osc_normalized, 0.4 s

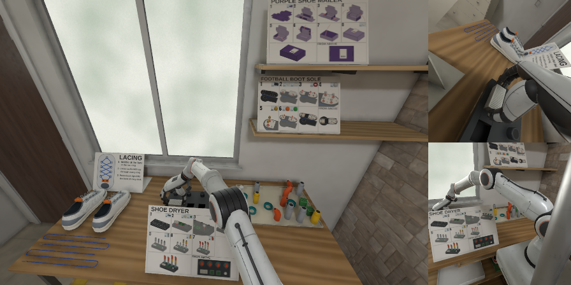R 690 455 93, 0 0 -100, -2 100 0, 75, tips 22 17 177, 34 113 178, 9 113 178, -15 61 79, -31 59 72. Base. Camera 34 166 853, 88 7 -46, 8 -100 0

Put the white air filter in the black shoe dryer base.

[0.000, -0.001, -0.054, -0.003, 0.007, 0.000, 0.12, 0.000, 0.000, 0.000, 0.000, 0.000, 0.000, 0.000, 0.000, 0.000, 0.000, 0.000, 0.000, 0.000, 0.000, 0.000, 0.000, 0.000, 0.000]
